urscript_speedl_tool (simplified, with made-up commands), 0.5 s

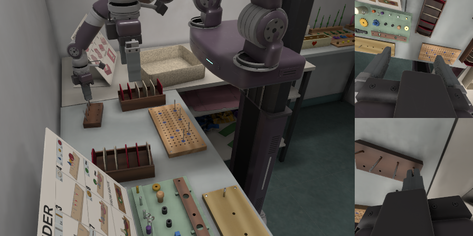R -395 650 1079, 4 100 -3, -61 5 79, 3. L -114 298 638, 0 100 0, -32 0 95, 94. Base. Camera 718, 0 58 82, 100 -1 0

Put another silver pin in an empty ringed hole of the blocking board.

right: speedl(in_tool([-0.014, -0.031, -0.075, 0.00, 0.00, 0.00]), a=5)
right: rq_move(255)
left: speedl(in_tool([0.000, 0.000, 0.000, 0.00, 0.00, 0.00]), a=5)
left: rq_move(0)
set_base([0.000, 0.000, 0.000])
